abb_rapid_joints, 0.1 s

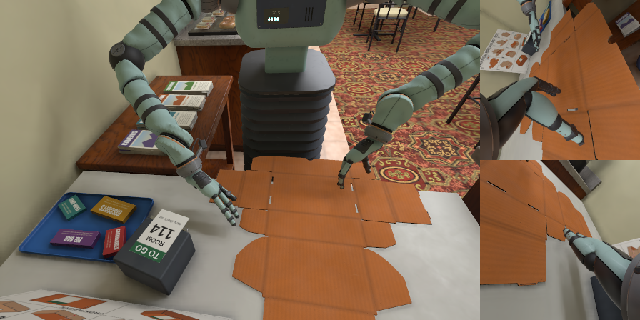R joints 42 55 -67 89 78 -30 -1, 474 -204 791, 2 3 -100, 66 75 4, 25, tips 46 87 63, 23 121 81, 3 129 85. L joints 56 64 -93 116 33 -36 43, 380 177 816, 14 13 -98, -49 87 5, 81, tips 13 10 103, 17 -85 105, 3 -89 105. Torso joints 309. Base. Camera 894 -72 1324, -75 -9 -66, -7 100 -6
T_ROB_R: MoveAbsJ [42.0,54.9,-67.2,88.8,77.9,-30.5,-1.2], vmax, fine, tool0;
T_ROB_R: g_MoveTo 24.9;
T_ROB_R: Set_thumb [46.1,87.3,62.6];
T_ROB_R: Set_index [22.9,120.6,80.8];
T_ROB_R: Set_middle [3.1,129.0,85.4];
T_ROB_L: MoveAbsJ [55.7,63.7,-93.0,115.9,33.3,-35.5,43.2], vmax, fine, tool0;
T_ROB_L: g_MoveTo 80.6;
T_ROB_L: Set_thumb [12.7,10.5,103.3];
T_ROB_L: Set_index [17.4,-85.4,105.4];
T_ROB_L: Set_middle [3.2,-89.5,105.2];
Set_torso [309.3];
Set_base [0.0,0.0,0.0];

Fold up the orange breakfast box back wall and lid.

T_ROB_R: MoveAbsJ [40.9,52.5,-64.3,79.1,107.3,-30.6,-38.3], vmax, fine, tool0;
T_ROB_R: Set_thumb [46.2,87.2,62.6];
T_ROB_R: Set_index [22.8,120.4,81.6];
T_ROB_L: MoveAbsJ [54.7,61.1,-94.4,118.3,27.6,-34.0,40.2], vmax, fine, tool0;
T_ROB_L: Set_thumb [12.7,10.3,103.3];
T_ROB_L: Set_index [17.8,-89.0,104.3];
